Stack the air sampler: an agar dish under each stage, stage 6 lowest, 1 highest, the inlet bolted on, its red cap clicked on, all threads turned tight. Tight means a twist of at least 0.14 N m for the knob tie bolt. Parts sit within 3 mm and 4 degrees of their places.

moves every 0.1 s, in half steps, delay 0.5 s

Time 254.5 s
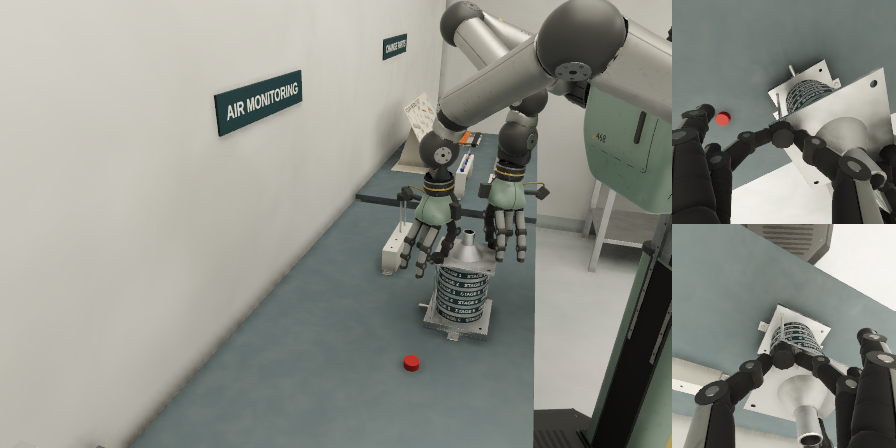C526 R587623485491600498525500403023t500479645i523581644m500519646r477577645e574512546 L555623469508600502582492557019t500518645i523422645m500481646r477423645e578511410

Rt500500501i500513492m500501501r500513493
Rt500500501i500513491r500517490
Ri500512491r500515490
Ri500509493
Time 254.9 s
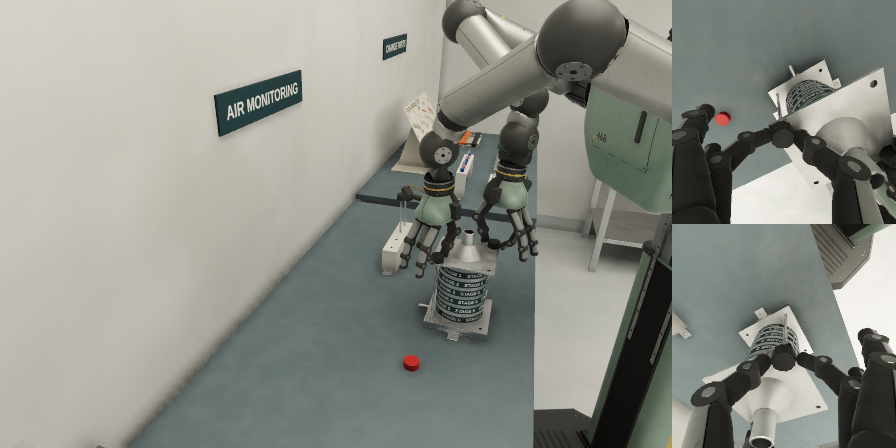C526 R587623485491600498577505437028t500476644i523582643m500522646r477579644e575510546 L555623469509600502582492557019t500519645i523422645m500481646r477423645e578512410

R502498504i500507495r500507494
hold
hold
hold
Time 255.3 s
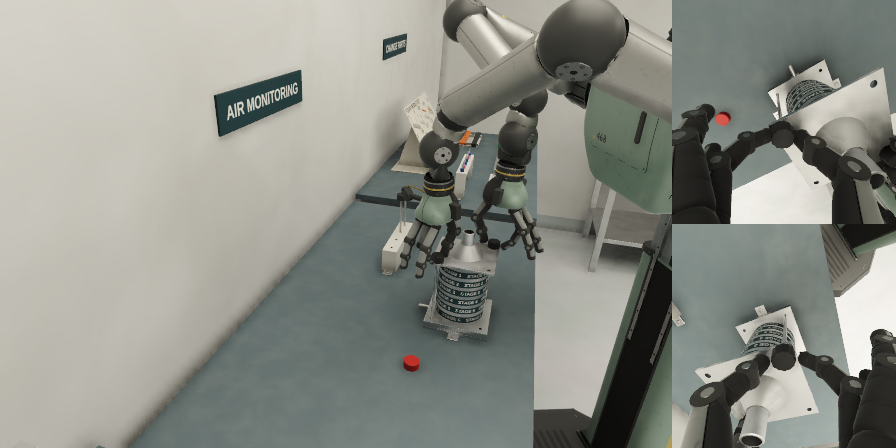C526 R587623485492600497579505438029t500475645i523594636m500523647r477593637e575511546 L555623469509600502582492557019t500519645i523422645m500481646r477423645e578512410

R503500503t500504500i500501499m500497500 L501494508502506501500t500476488i500499500m500535482r500498499
R505500504499502502500t500505500m500495500 L501494508504512501500t500470483m500543474
R505500504499504502500t500505500m500495500 L501494508504530501500m500543473r500499500
R503498503500504500500t500505500m500495500 L501492508506548502500t500470483i500501500m500544473
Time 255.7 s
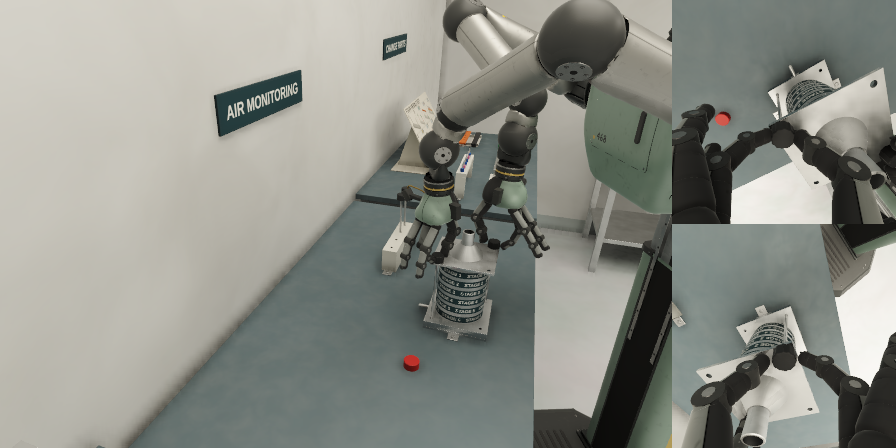C526 R587623485492600497579505438029t500476645i523602630m500523647r477601630e575511546 L555623469509600502582492557019t500519645i523422645m500481646r477423645e578512410

R503498503500504500500t500506498i500501499m500491497 L501492508506552502500r500501501
R502500501500510500500t500518493i500499501m500473488r500496503 L501492508506544502500
R503500503498526499500t500528485i500496504m500459475r500494505 L501492508504528501500
R503498503496546499500t500529485i500493506m500458474r500494505
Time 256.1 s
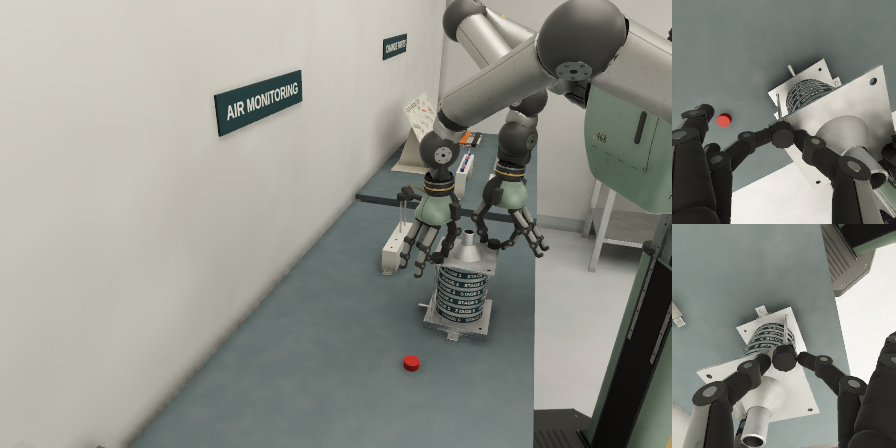C526 R587623486492600497578505438025t500478645i523601631m500521647r477602629e575511546 L555623469508600502584492553018t500518644i523421645m500482645r477422644e578511410

R502498501494570498500i500492506m500458474r500494505e498506506
R500496500494586498500r500494505
R502498501494582498500i500494504m500457473r500493505
R502498501494564498500i500494504r500493504
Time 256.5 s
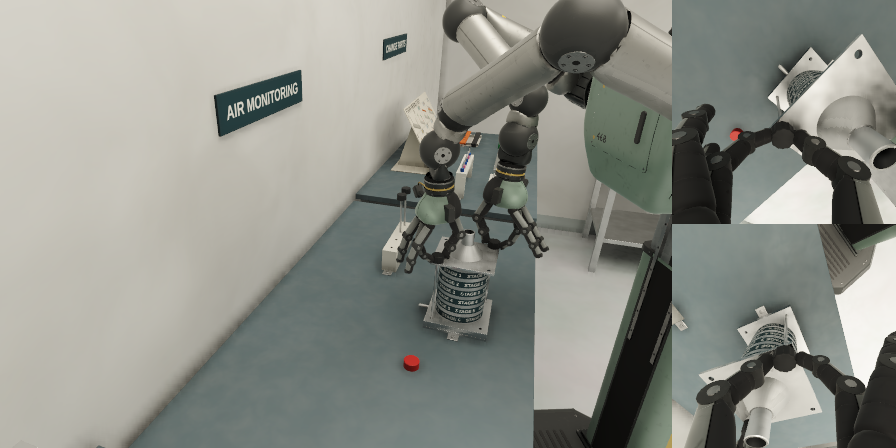C526 R587623486492600498574505432020t500481645i523600631m500519646r477601630e574511546 L555623470508600502597492521018t500518644i523422645m500482645r477422645e579509412

R507498503497538497500i500493504r500493504
R509498502500514500500m500458474r500493504
R509498502i500496502r500493504
Ri500496502m500459475r500493504
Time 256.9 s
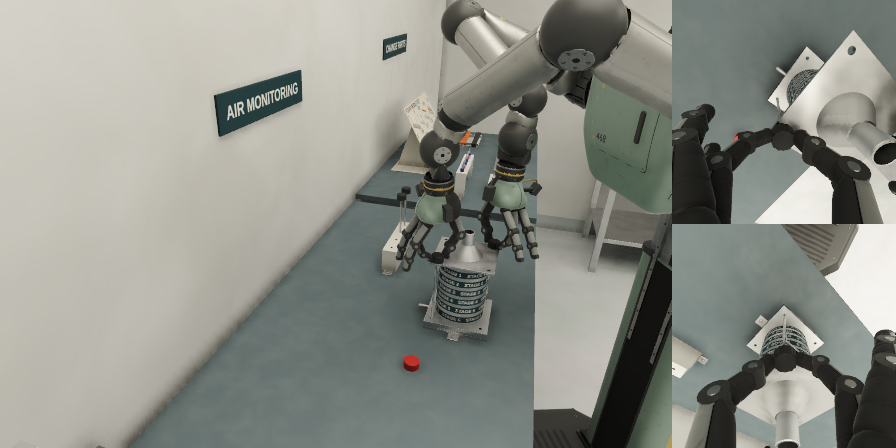C526 R587623486492600498537501407018t500482644i523593637m500518646r477595636e574512547 L555623470508600502598492518018t500518644i523422645m500482645r477422645e579509412

Ri500495502r500493503 Lt500476488m500535482
L502492504500496500500t500491497m500513496
Rt500526487i500496502 L502492504500490500500t500501500m500500501
L502494504498472499500m500499500
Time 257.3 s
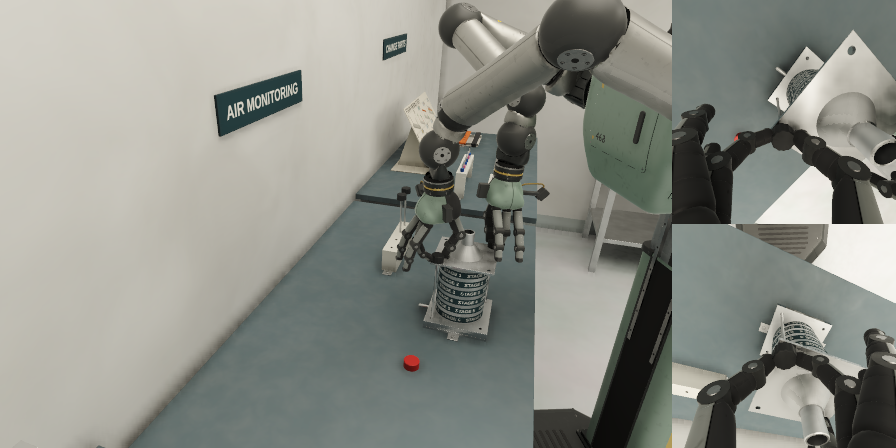C526 R586623486491600497507498400018t500482644i523585642m500518646r477586641e573514547 L555623470508600502598492518018t500518644i523422645m500482645r477422645e579509412

L503496503497452497500t500501499
L503498500494424495500m500500499e492518494
L503498500491400495500t500503500i500498499m500499499r500498499
L504500501491388495500t500503500
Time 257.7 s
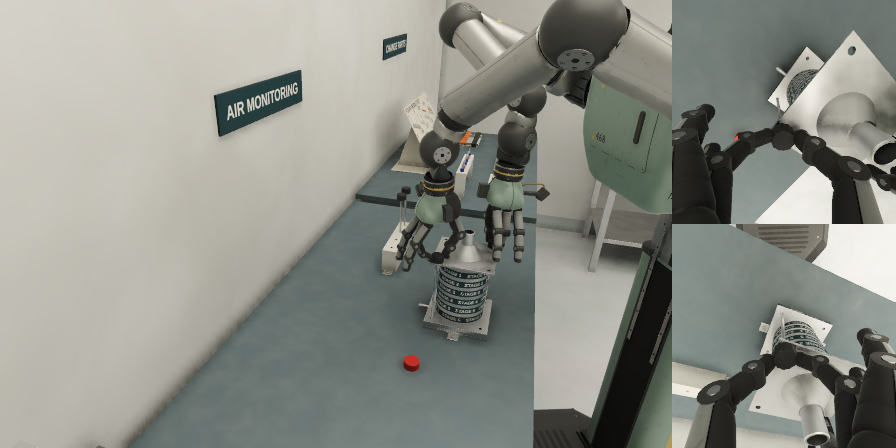C526 R586623486491600498507498400018t500482644i523580644m500518646r477578645e573514547 L555623470508600502598492519019t500519644i523422645m500482646r477422645e579509412

L506500499491392495500
L506500499493406497500t500501500
L504498501494428498500
L504498501496460499500
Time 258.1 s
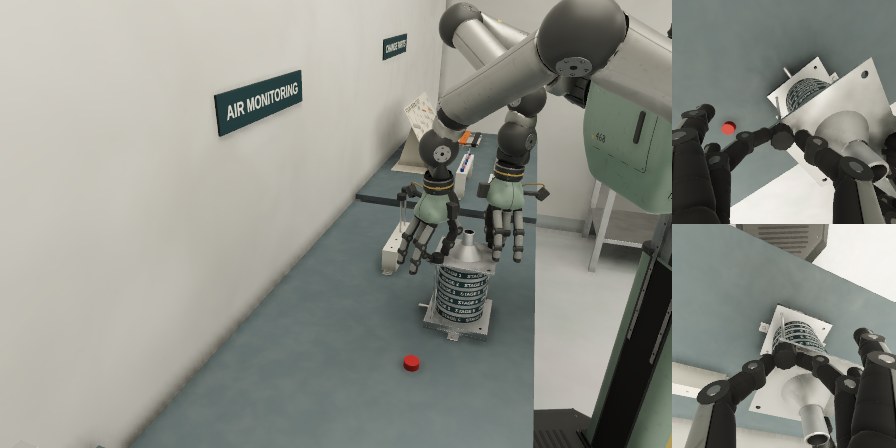C526 R586623486491600497507498400018t500482644i523578645m500518646r477577645e573514547 L554622470509600502579492561023t500520644i523422645m500479646r477422645e578512409

L504498501
hold
L503498500500500500500m500502499
Lt500500501i500477485m500499501r500477485
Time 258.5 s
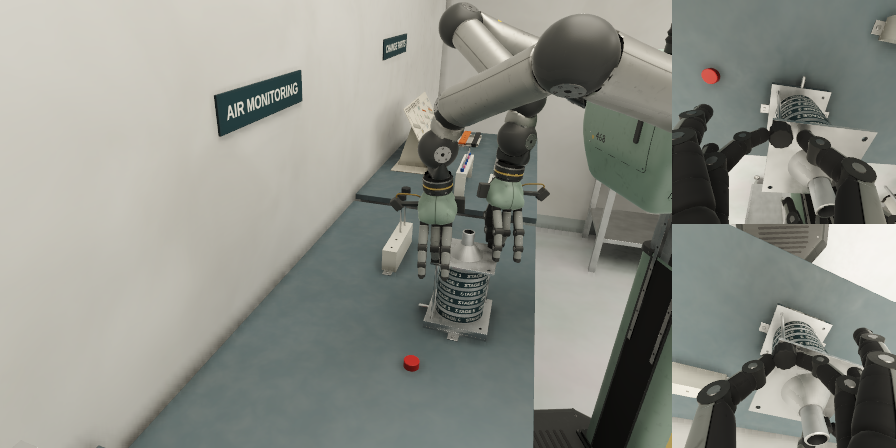C526 R586623486491600498507498400018t500482644i523578645m500518646r477577645e573514547 L554623470508600503517496598028t500523644i523421644m500477646r477421644e576518406

L503498500t500496501m500498501
L503498497500502500500
L503498497500504500500t500495500
L503498500499504502500t500497499m500505499
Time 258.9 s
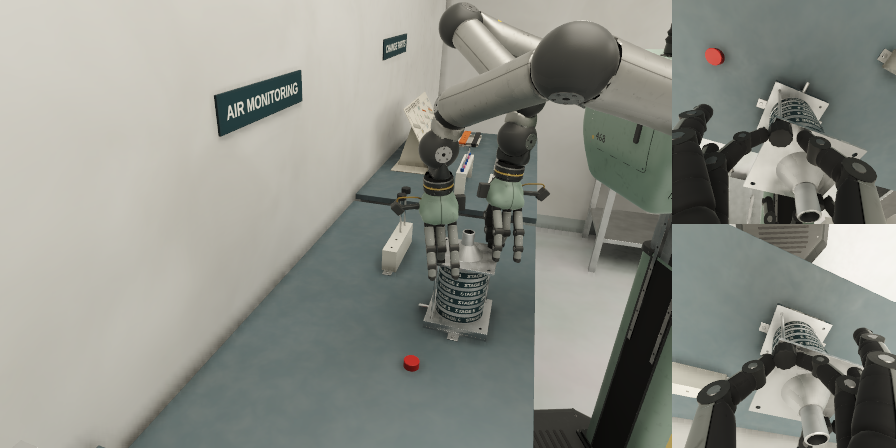C526 R586623486491600498507498400018t500482644i523578645m500518646r477577645e573514547 L555622470508600503506497600028t500523644i523421644m500477646r477420644e576518406

L503498500499506502500t500487495i500502502m500521493r500501501
L503498500502510501500t500477489i500504503m500536483r500504504
L503496500503526500500t500469482i500506505m500543473r500507506
L503496500503546503500t500470483i500506505m500541475r500507506
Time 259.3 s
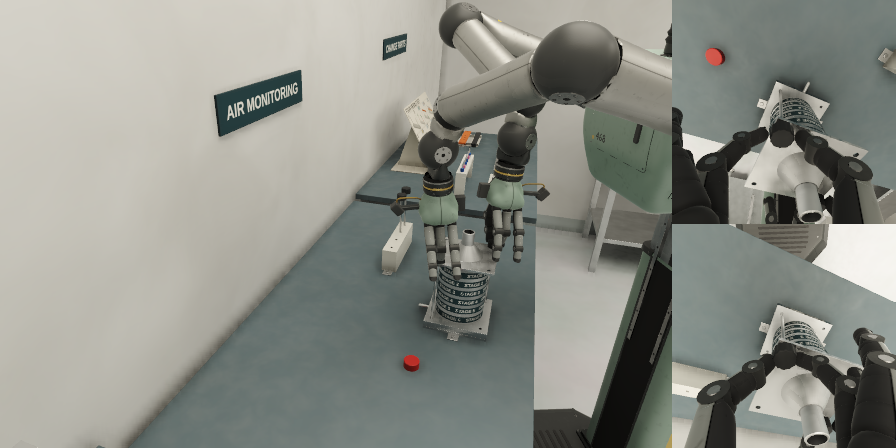C526 R586623486491600498507498400018t500482644i523578645m500518646r477577645e573514547 L554623470509600503507496600027t500520645i523399630m500475647r477398630e576518405

L504496501506570505500t500468482i500506505m500542474r500507505e506478515
L504494501509588505500t500469483i500507505r500507505
L508494499507584503500i500507504m500541475
L511494496504566501500i500507504r500506504
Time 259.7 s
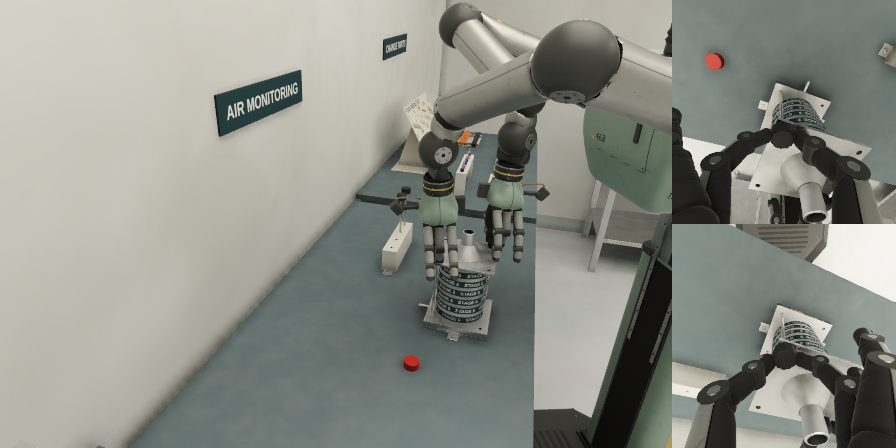C526 R586623486491600498507498400018t500482644i523578645m500518646r477577645e573514547 L554623470509600503517496598018t500518644i523401632m500482645r477401633e576518406

L513494493503538500500i500507504m500538476r500505503
Lt500471484i500506503
Lt500473485i500506503m500537478r500503502
Lt500474486i500505503m500535479r500503502
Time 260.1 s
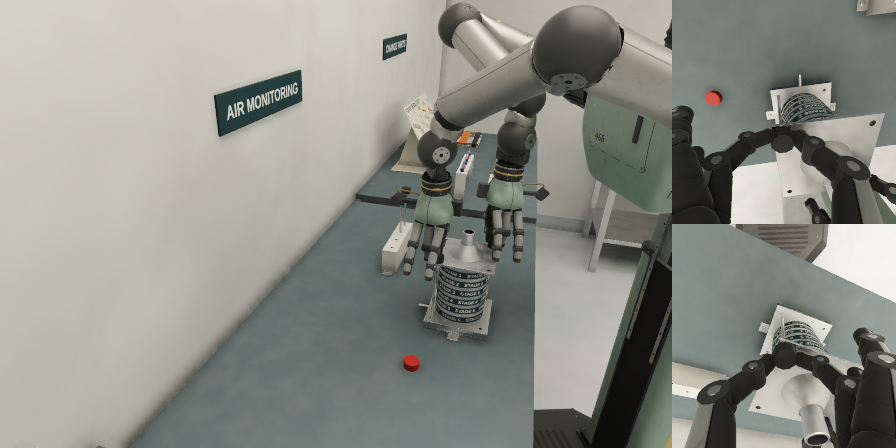C526 R586623486491600497507498400018t500483644i523578645m500518646r477577645e573514547 L553623471508600503561493579015t500517644i523408637m500484645r477409638e577514408

Rt500519491i500499500m500468483 Lt500480490i500502502m500527486r500502501
Rt500507498i500499500m500488496 Lt500493497i500499500m500510496r500501500
R509496502t500499500i500501500m500500501 L513494487t500501500i500497498m500500501r500498499
Ri500501500m500499500 Li500498498m500499500
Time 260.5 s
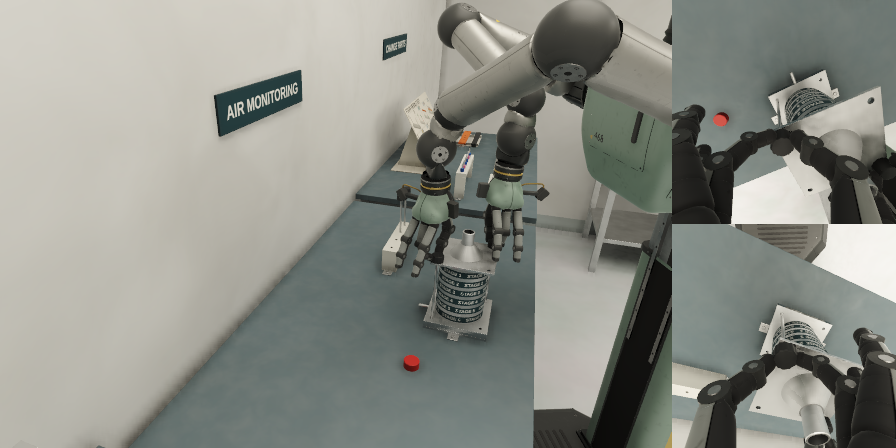C526 R586623486491600497507498400018t500483644i523578645m500518646r477577645e573514547 L553623472507600503577492563013t500515644i523416642m500485644r477414642e578512410

R508496499t500499500m500499500 L512494489
R506492499t500499500m500499499 L505490494t500500499
R501484498t500497500i500501499m500501499r500502499 L503484497t500501499m500502498
R500476500t500492500i500509495m500505499r500509495e509480508 L503476500t500508499i500493497m500497499r500495496
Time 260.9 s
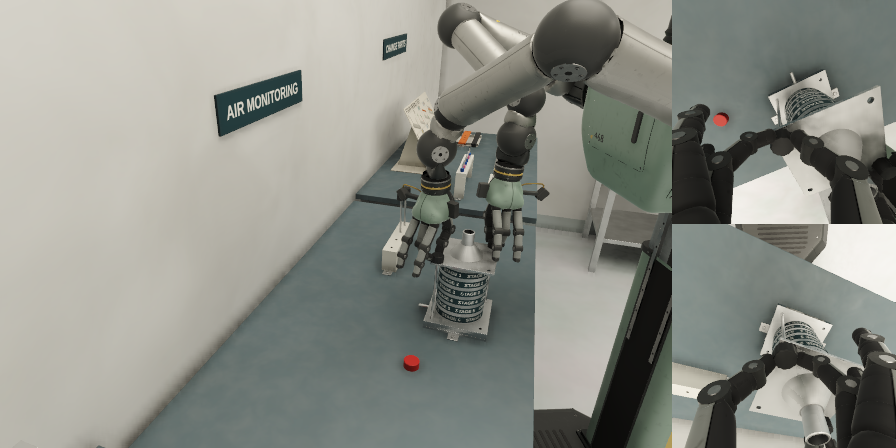C526 R586623486492600497507498400020t500482644i523578645m500521647r477577645e573513547 L553623471508600503578492563016t500517644i523417643m500483645r477416642e578512409

R500470503t500487500i500514492m500509499r500514493 L503470500500498500500t500511500i500488493m500491500r500490493
R496462517500496500500i500516490m500509500r500518490 L503466493497484500500m500491502r500489492
R488454534500492500500i500513491r500513492 L503464484497468500500t500506501i500489492m500495502r500490493
R479452558501490498500i500511492r500511492 L505464471496450499500i500492494r500494495
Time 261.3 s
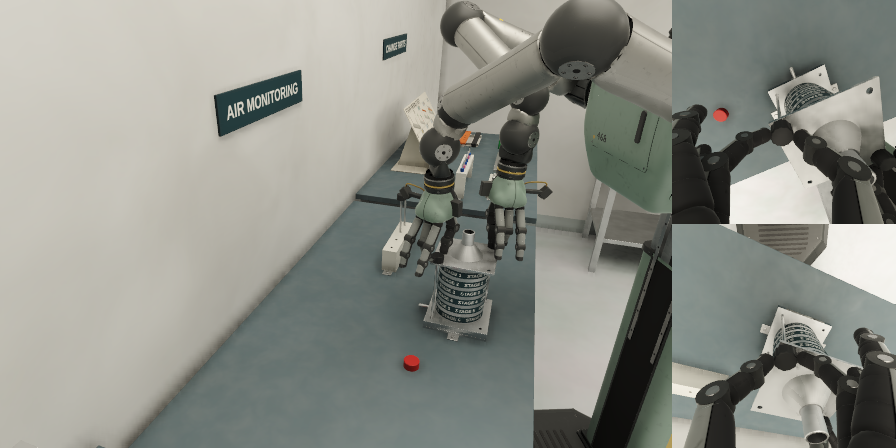C526 R587621486492600498507498400023t500480644i523579645m500521647r477577645e574512548 L555621470508600503577492563021t500519644i523416641m500480645r477414642e579511408

R470456579503488497500i500508494r500507494 L507462459494436498500i500493495
R459470588503488497500i500505496e545494603 L508464452494432498500r500496496
R454486592501486498500i500502498r500503497e546504596 L512468448494430501500
R451502589503486500500 L516476446494430501500
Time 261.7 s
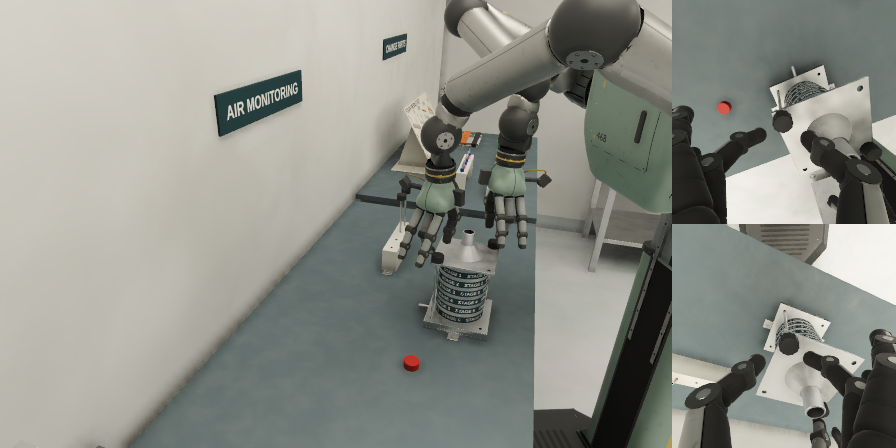C526 R586615488492600497509498400042t500470645i523592637m500529646r477593637e576508551 L555615469508600502572493569037t500528644i523406636m500473646r477404635e580508407

R448512589504486498500 L517480444494430498500
R443518590503486497500i500502498 L516488439494428498500e523502449
R442520587503488497500 L518494437496428499500e524504448
R441514586503486500500 L519500438496428499500e523510449
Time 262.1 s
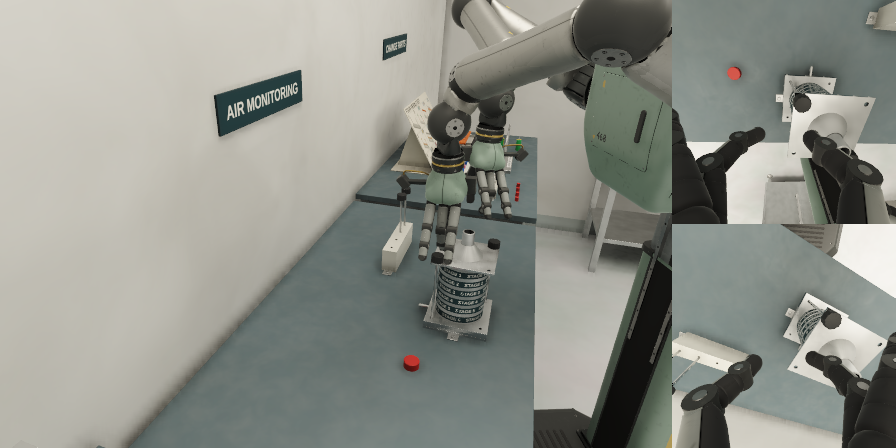C526 R577607508494600497519499402046t500467645i523602630m500531646r477601630e587505577 L556606458506600502526496596039t500530645i523398629m500472647r477399630e585506394

R439510585503486500500 L519504438496428499500
R438508586503486500500 L516510439494428501500
R441506586503486500500e513508516 L515510437494428501500
R450508578501488498500 L513510439496430499500
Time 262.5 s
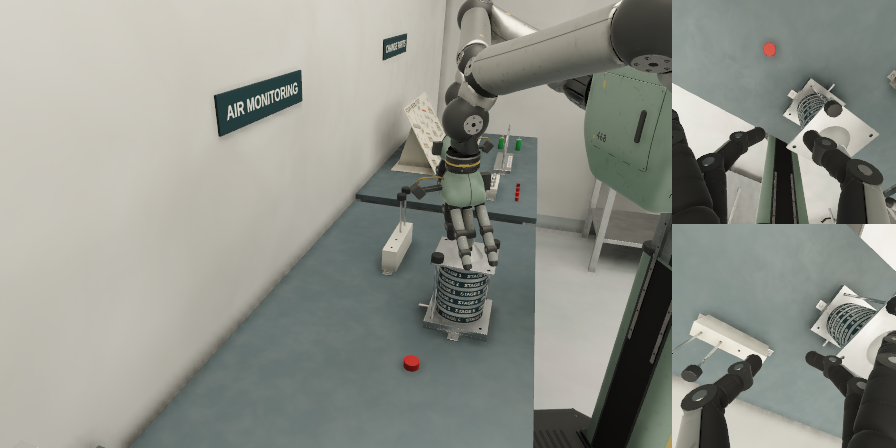C526 R565610527497600498529499404046t500467645i523600631m500531646r477602629e594512592 L559604446505600502474500596039t500530645i523398629m500472647r477398629e590506382

R460508568501490498500 L513510439497430500500
R473508553503492500500i500503497 L512510438497430500500
R483506537503494500500 L515510437497428500500e534516458
R492502517 L518510437497430500500
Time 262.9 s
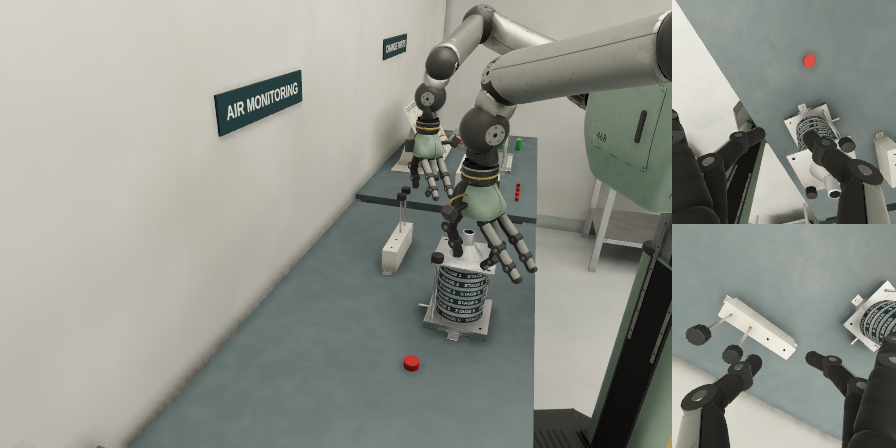C526 R552613546499600499539500408046t500467645i523600631m500531646r477602629e599516599 L562605432503600501427502569039t500530645i523398629m500472647r477398629e596510370

L518510440497430500500
Ri500504497 L516510446497436500500
L515510450497442500500
Ri500503498 L512508463499458502500
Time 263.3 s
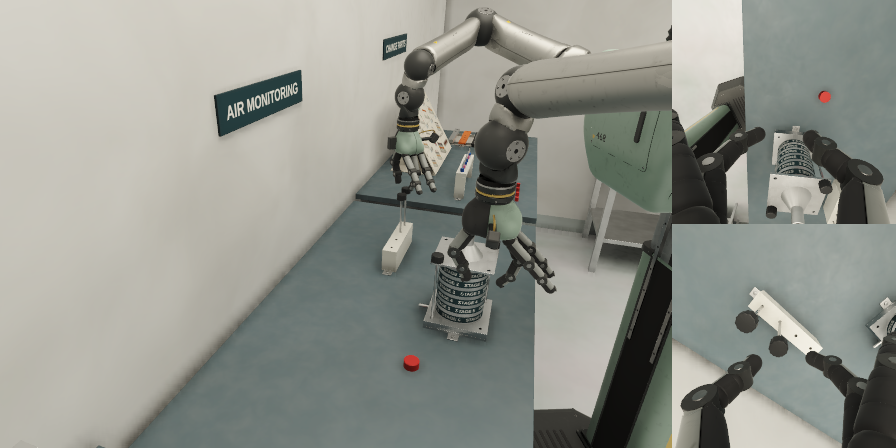C526 R545615558500600500544500410046t500467645i523600631m500531646r477602629e600518601 L564608419502600501403502523039t500530645i523398629m500472647r477398629e603514360

L507504475499472502500
L504500488499486502500
Ri500499501
hold
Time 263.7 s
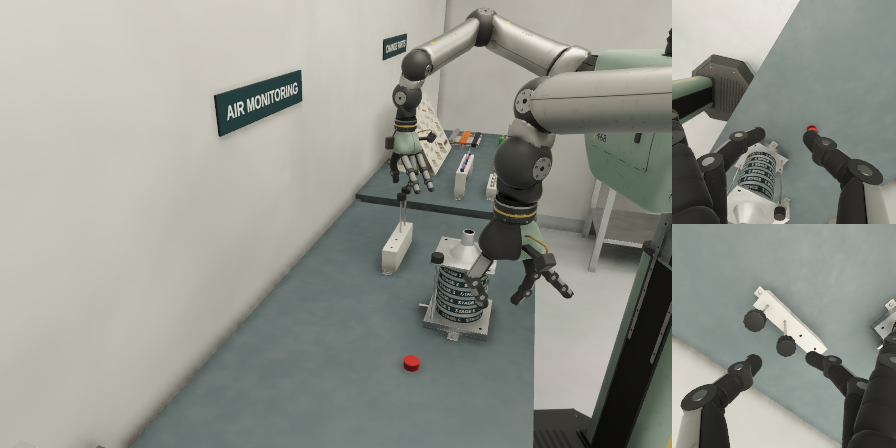C526 R544615559500600500544500410046t500467645i523601630m500531646r477602629e600518600 L567610408501600500402501479039t500530645i523398629m500472647r477398629e609518353

hold
hold
hold
R504498498
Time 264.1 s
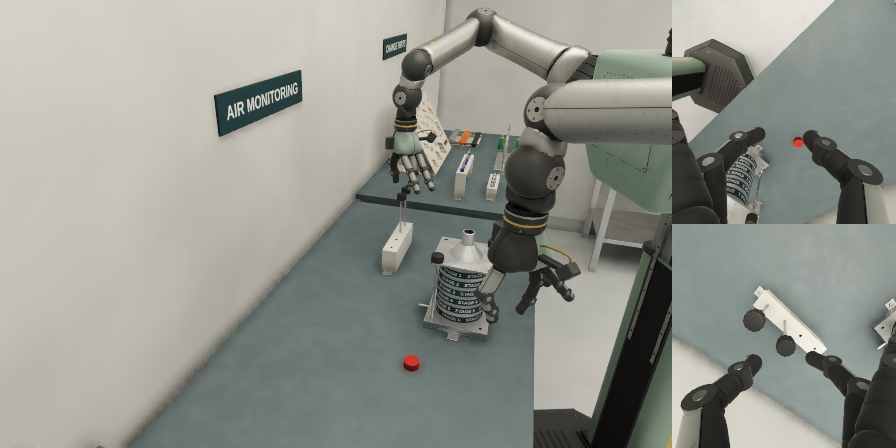C526 R544615559500600500544500410046t500467645i523602629m500531646r477602629e600518600 L568611404499600500408499462039t500530645i523398629m500472647r477398629e614521349

hold
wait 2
R501514498496500499500t500503500m500497500
R500530497494500498500t500506500m500493500
R501534498496500499500t500510500m500490500
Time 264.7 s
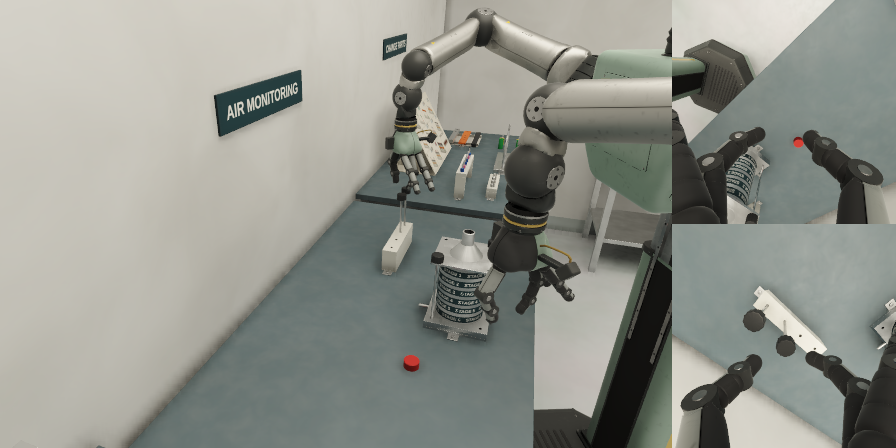C526 R545615559500600500544500410046t500467645i523602629m500531646r477602629e600518600 L568611404500600500407499462039t500530645i523398629m500472647r477398629e614521349

R503528500t500511500m500488500
R503520500t500511500m500489500e493520502
R503512500t500507500m500495500e493520502
Rt500501500 L503500500
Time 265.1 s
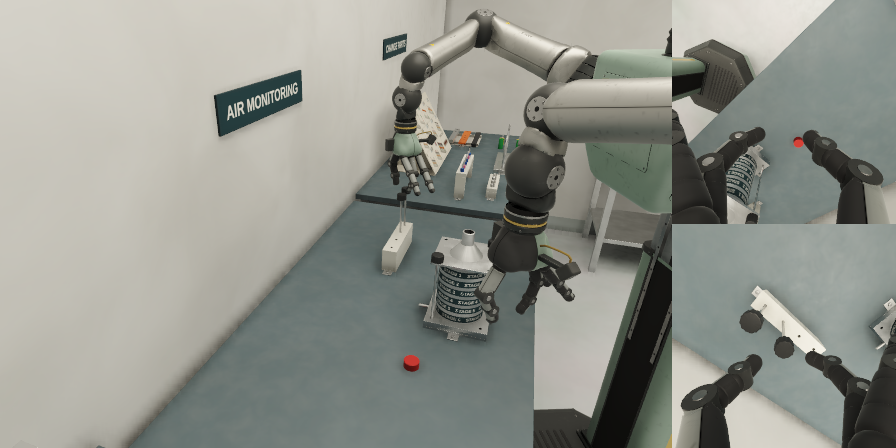C526 R544618558501600498544498410042t500469645i523602629m500529646r477602629e600520601 L568611404499600500407499462039t500530645i523398629m500472647r477398629e614521349

R502502501t500505498i500499501m500489496r500498502
Rt500512495i500496503m500478490r500495504
Rt500518493i500493506m500471486r500494505
Ri500493506r500494505
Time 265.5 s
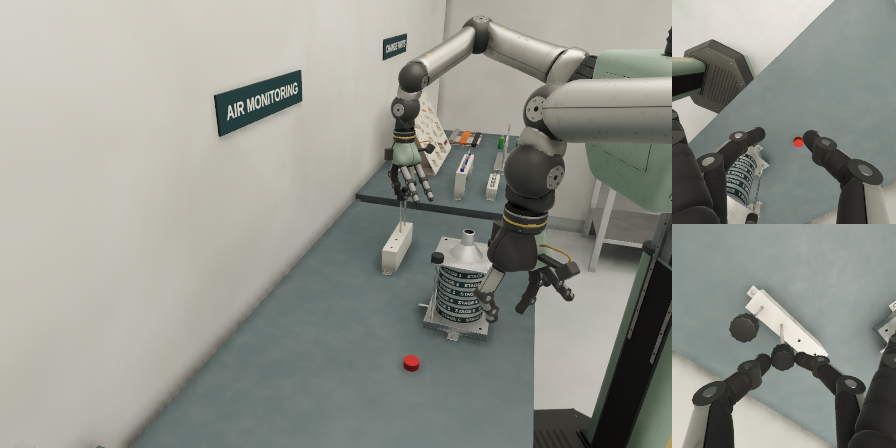C526 R544623558501600497545497411022t500479645i523602629m500519647r477602629e599523602 L568611404499600500407499462039t500530645i523398629m500472647r477398629e614521349

Rt500518493i500494505r500494505
Ri500494505r500493505
R503496500i500494504r500493505
R503482500i500495503r500493504
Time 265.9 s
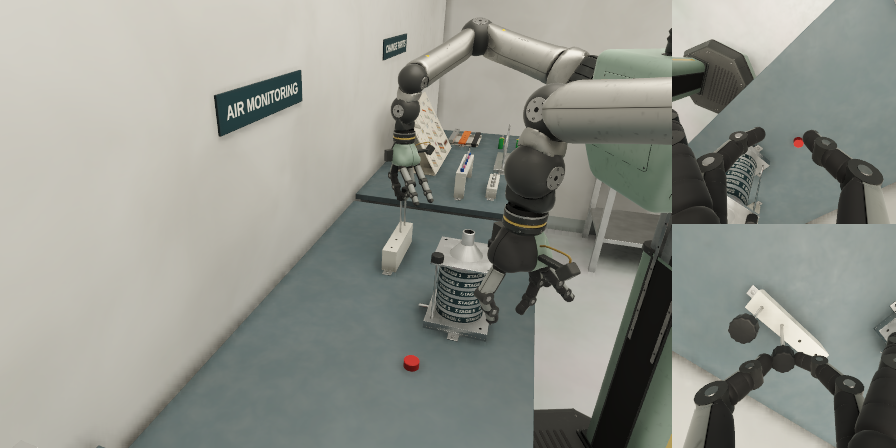C526 R544623558501600497545497410019t500480644i523599632m500517646r477599632e599524602 L567611404500600500407499462039t500530645i523398629m500472647r477398629e613521349

R503462500i500497502r500493504
R503440500i500495503r500493504
R503422497i500495503r500493504e512462494
R507412482500504500500i500496502r500493504e509452486
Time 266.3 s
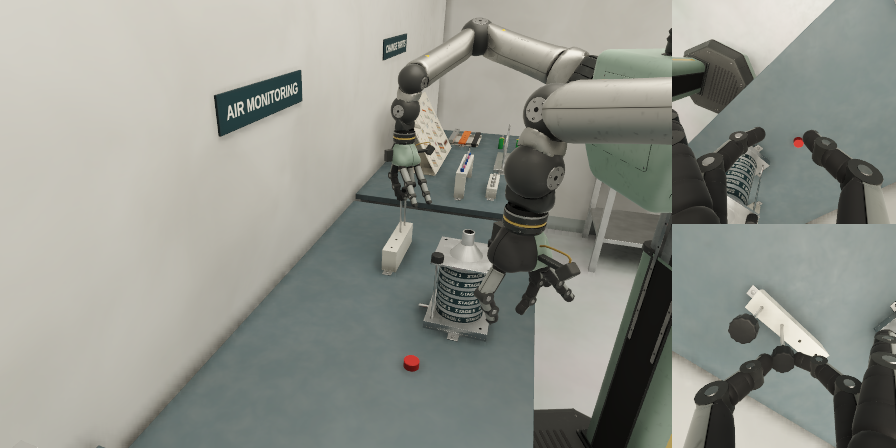C526 R544623558501600497545497411019t500480644i523592638m500516646r477591638e599524602 L567611404500600500407499462039t500530645i523398629m500472647r477398629e613521349

R515416463500506500500i500497501e502456481
R526426436500510500500i500497501e496460476
R535444418500512500500i500496502e489460466
R543452409501512498500i500495502r500499500e487454459
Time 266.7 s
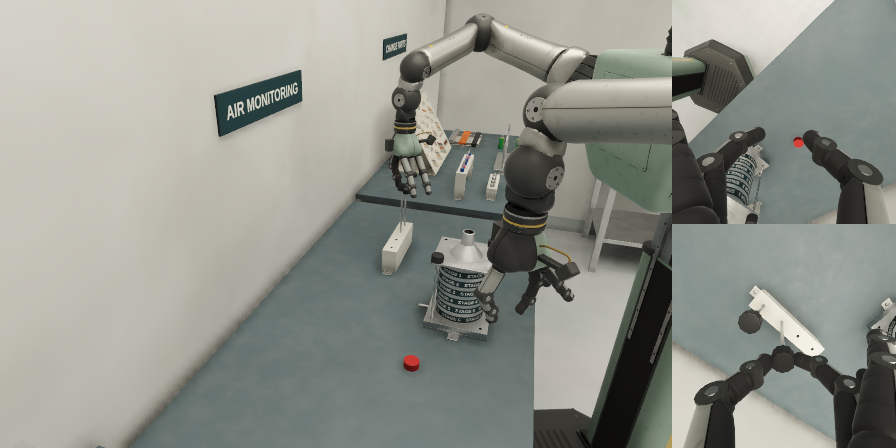C526 R544612558501600497544497410019t500480644i523586641m500516646r477584642e601519602 L567611404500600500407499462039t500530645i523398629m500472647r477398629e614521349

R546458408501514498500e489448453
R549460408498514499500e491452454 Le495492506
R553462412498514499500e490464458
R555464413498514499500e486470457
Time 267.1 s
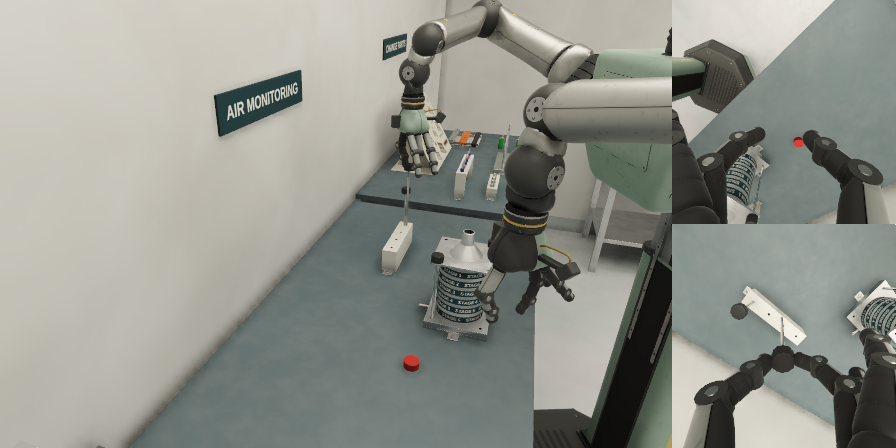C526 R548598548500600497539497408019t500480644i523583643m500516646r477579645e602512599 L568611404500600500407499462039t500530645i523398629m500472647r477398629e613521349

R554466415498514499500e485472455
R555462410498514499500e485470449
R554462415498514499500e486472447
R553458412500514500500e487470440
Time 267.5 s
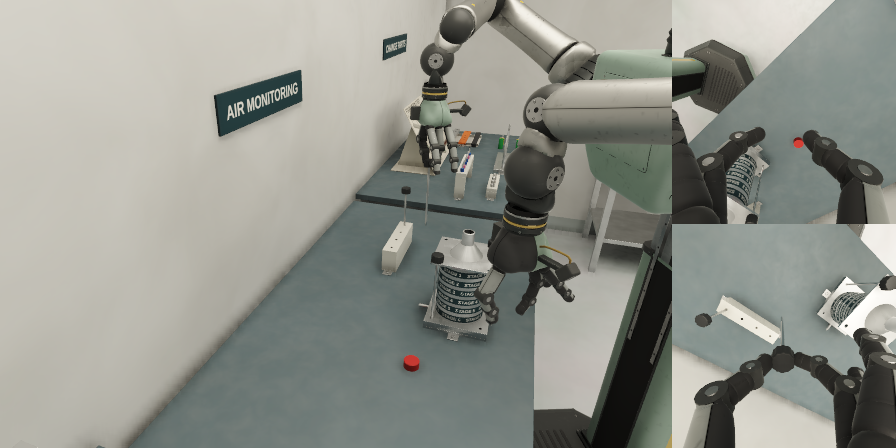C526 R559587526500600498528498404019t500480644i523578645m500516646r477578645e600499588 L568611404500600500407500462039t500530645i523398629m500472647r477398629e614521349

R549460414498514499500e488472436
R545462410498514499500e487472430
R538468405498514499500e487476420
R527482403498516499500e482484414
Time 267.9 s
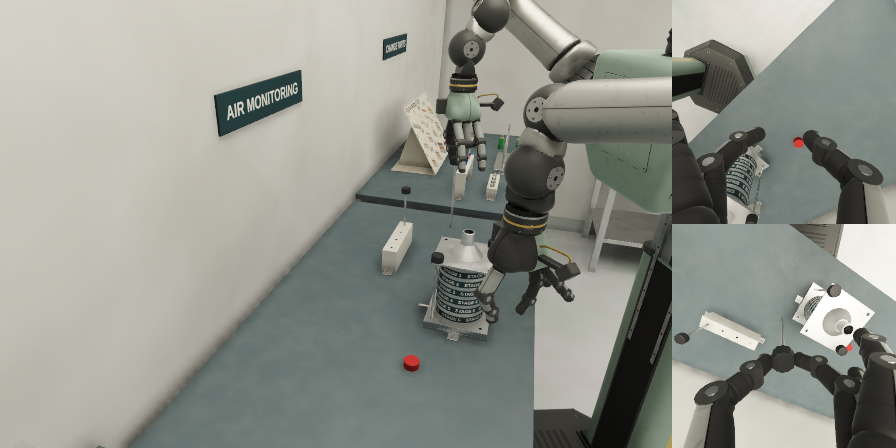C526 R570580507500600497518497402019t500480644i523578645m500516646r477578645e598492577 L567611404500600500407499462039t500530645i523398629m500472647r477398629e613521349

R514496400498516499500e477494407
R498514411498514499500
R483530429499512502500
R477530456499508502500
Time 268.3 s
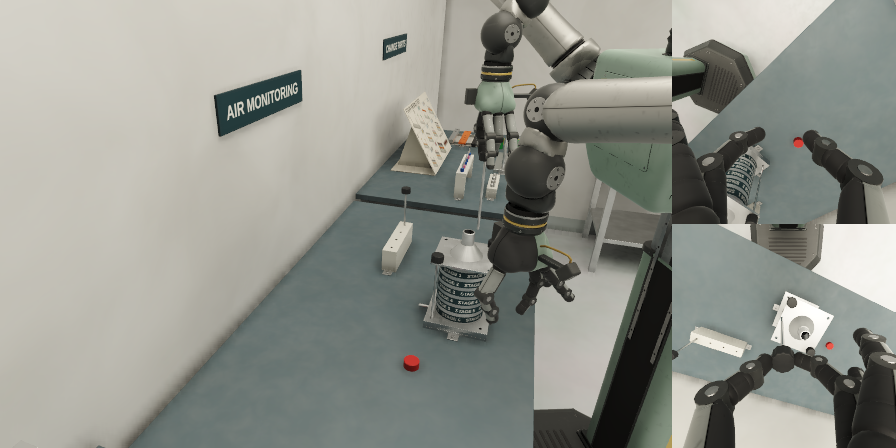C526 R579573489499600498509498400019t500480644i523578645m500516646r477578645e596487566 L568611404499600500407499462039t500530645i523398629m500472647r477398629e613521349

R480522476497506500500
R491510492
hold
hold
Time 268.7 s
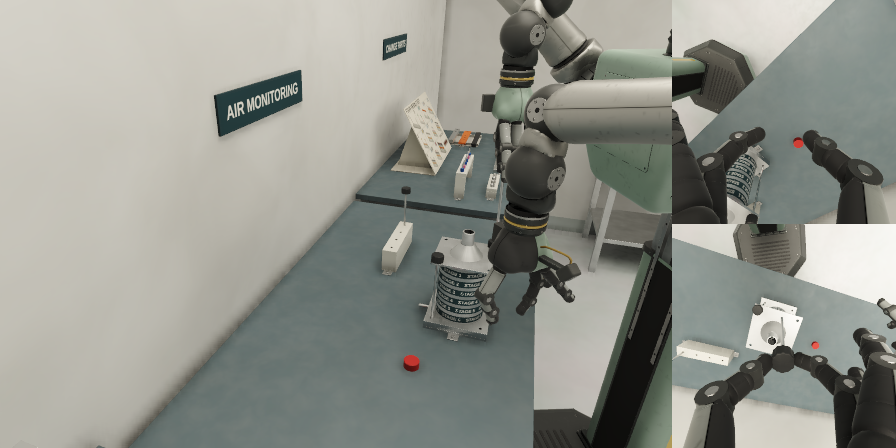C526 R579575467499600498497498400019t500480644i523578645m500516646r477578645e590486543 L568611403500600500407499462039t500530645i523398629m500472647r477398629e613521349

hold
hold
hold
R502498504
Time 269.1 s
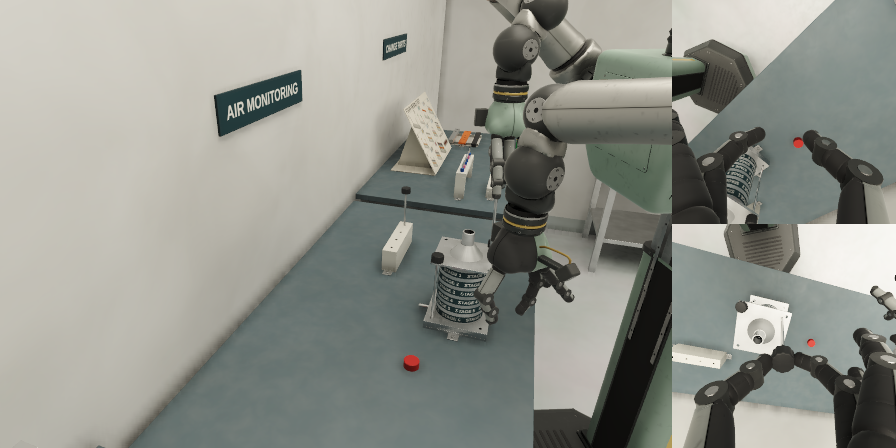C526 R576578463500600497494497400019t500480644i523578645m500516646r477578645e588489539 L567611404500600500407499462039t500530645i523398629m500472647r477398629e613521349

hold
R503498505
hold
hold
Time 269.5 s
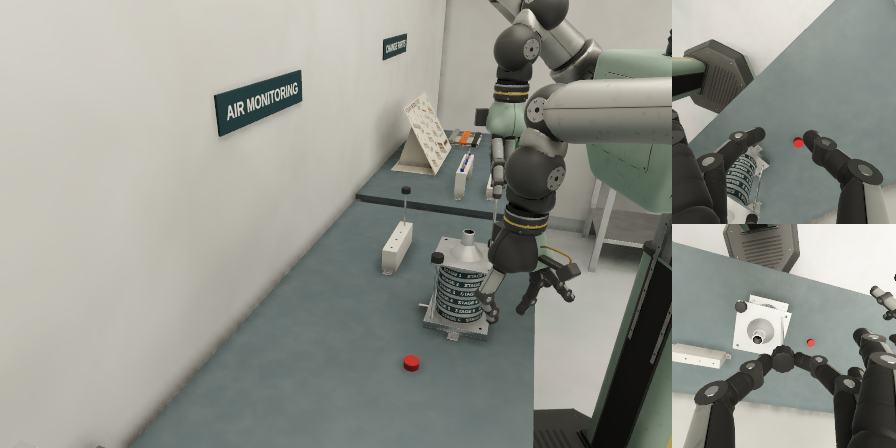C526 R576578463499600497494497400019t500480644i523578645m500516646r477578645e588489539 L568611403500600500407499462039t500530645i523398629m500472647r477398629e613521349

hold
R502502491503500503500
R504504480505500504500t500518492m500474488
R504504480
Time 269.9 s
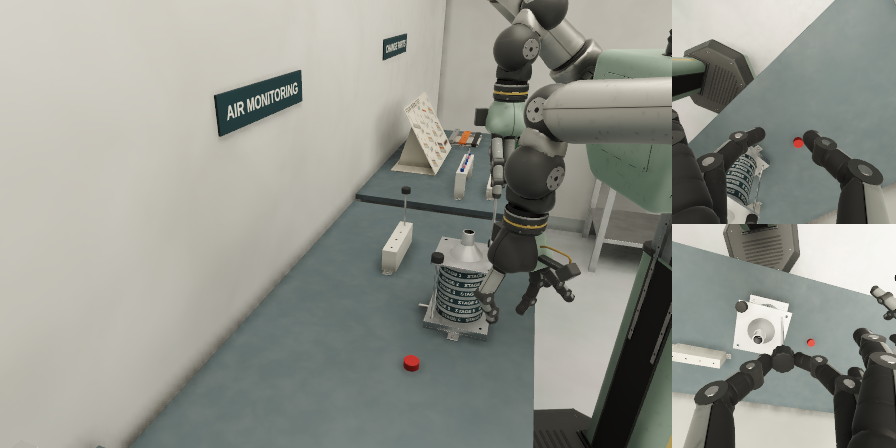C526 R576578464499600497494497400019t500480644i523578645m500516646r477578645e588489540 L568611404500600500407499462039t500530645i523398629m500472647r477398629e613521349

R502506488
R501508498500500500500
R503510503
R505510504
R503508503
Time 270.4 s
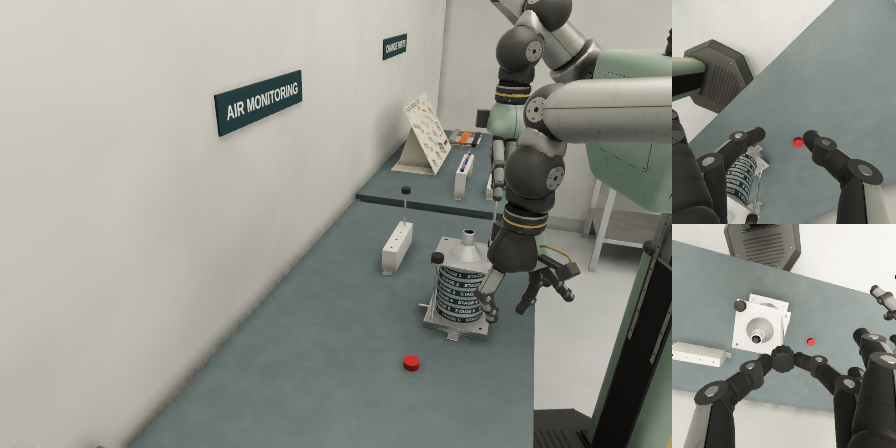C526 R576579461498600499494499400019t500480644i523578645m500517646r477578645e588488534 L567611404500600500407499462039t500530645i523398629m500472647r477398629e613521349

R502508501
R502506501
R503504503
hold
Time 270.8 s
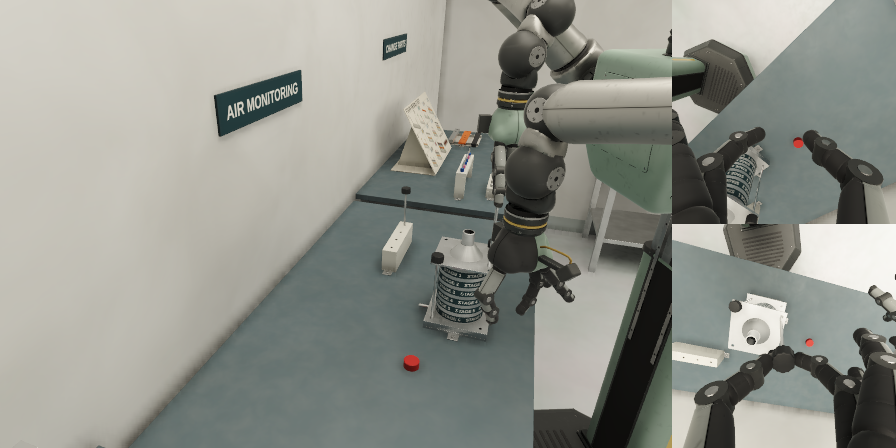C526 R576581460498600499494499400019t500480644i523578645m500517646r477578645e587490533 L567611404500600500407499462039t500530645i523398629m500472647r477398629e613521349

hold
R502494504
R502486504
R500482510e511488506
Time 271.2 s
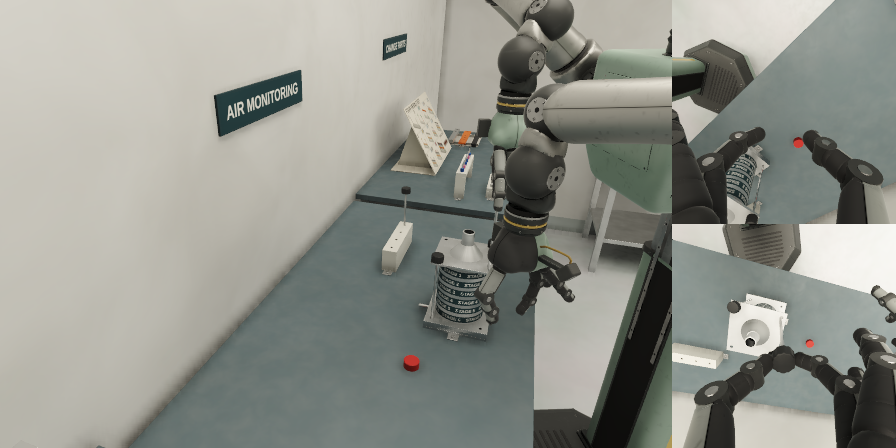C526 R576582459498600499494499400018t500481644i523578645m500517646r477578645e587490533 L568611403499600500407499462039t500530645i523398629m500472647r477398629e613521349

R497480516
R498486519
R497492516
hold
R499498504
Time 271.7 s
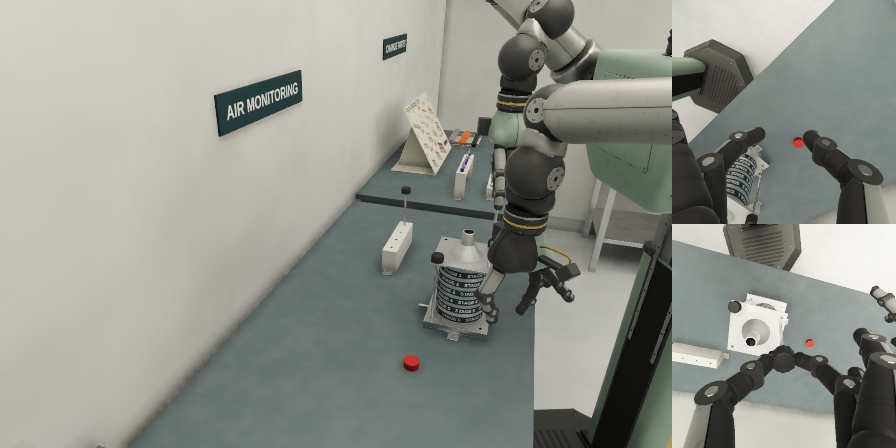C526 R576580460498600499494499400019t500481644i523578645m500517646r477578645e588489534 L567611403500600500407500462039t500530645i523398629m500472647r477398629e613521349

hold
R503498503
hold
hold
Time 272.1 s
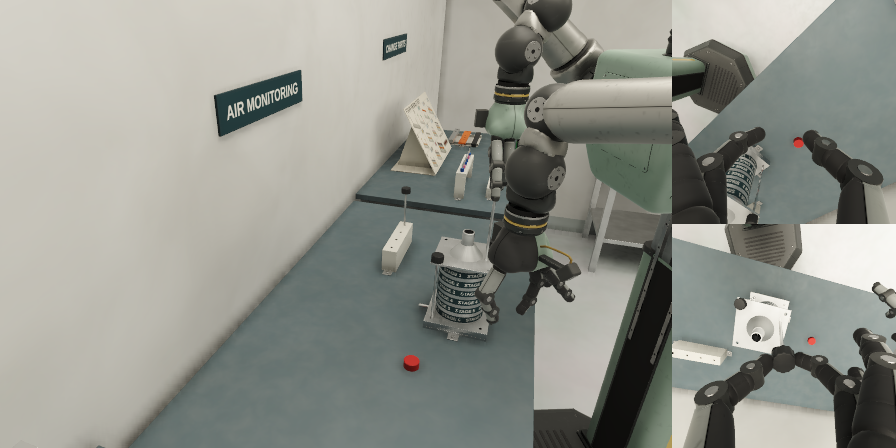C526 R575578463498600499494499400019t500481644i523578645m500517646r477578645e589488537 L568611404500600500407499462039t500530645i523398629m500472647r477398629e613521349

hold
hold
R503500503
hold
